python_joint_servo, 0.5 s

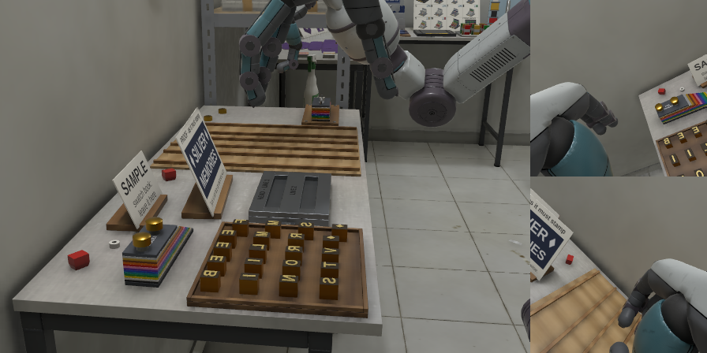R joints 62 28 -12 114 39 -101 9, 732 -220 183, 1 0 -100, 94 33 1, 10, tips 24 36 133, 26 79 135, 9 54 93. L joints 61 95 -24 127 72 -71 50, 580 468 291, 0 0 -100, -98 -20 0, 119, tips 22 14 152, 30 -130 154, 6 -130 154. Torso joints 441. Base. Camera 545 1114 415, 14 -93 -34, -99 -15 0
right.servo_j([1.087, 0.482, -0.215, 1.992, 0.675, -1.756, 0.152])
right.gripper.move(0.010)
right.move_thumb(0.024, 0.036, 0.133)
right.move_index(0.026, 0.079, 0.135)
right.move_middle(0.009, 0.054, 0.093)
left.servo_j([1.058, 1.658, -0.410, 2.216, 1.261, -1.233, 0.870])
left.gripper.move(0.119)
left.move_thumb(0.022, 0.014, 0.152)
left.move_index(0.030, -0.130, 0.154)
left.move_middle(0.006, -0.130, 0.154)
torso.move(0.441)
base.move(0.000, 0.000, 0.000)

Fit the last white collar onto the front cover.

right.servo_j([1.211, 0.328, -0.382, 1.866, 0.627, -1.714, 0.126])
right.move_thumb(0.024, 0.037, 0.133)
left.servo_j([1.059, 1.661, -0.413, 2.216, 1.262, -1.228, 0.871])
